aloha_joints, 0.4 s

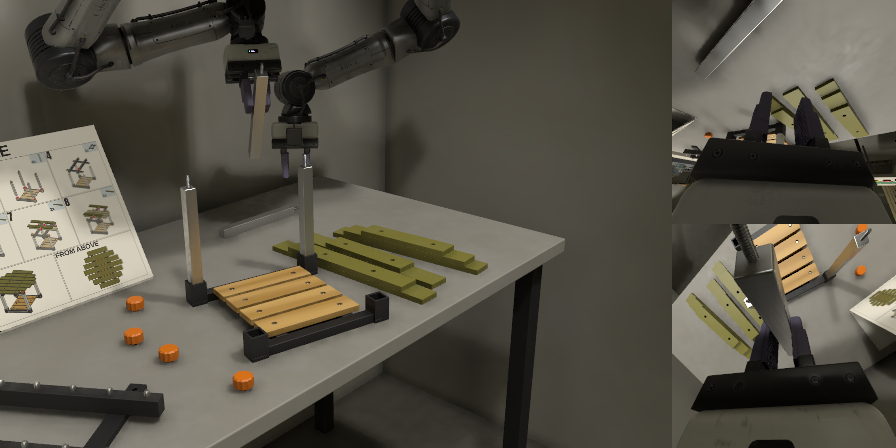R joints -46 24 -91 131 -82 -102 -95, -81 -61 1050, 53 -14 -84, -25 -97 1, 19. L joints -46 31 -81 103 -55 -68 71, -232 88 864, 16 -9 -98, 50 87 0, 30. Torso joints 536. Base. Camera 1157 -610 1317, -81 47 -35, 50 87 -1
[-0.811, 0.541, -1.418, 1.799, -0.956, -1.185, 1.235, 0.32, -0.804, 0.414, -1.585, 2.282, -1.426, -1.778, -1.661, 0.21, 0.536, 0.000, 0.000, 0.000]

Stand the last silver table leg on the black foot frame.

[-0.696, 0.439, -1.619, 1.552, -1.129, -0.993, 0.983, 0.32, -0.831, 0.244, -1.274, 2.278, -1.674, -1.816, -1.583, 0.11, 0.536, 0.000, 0.000, 0.000]
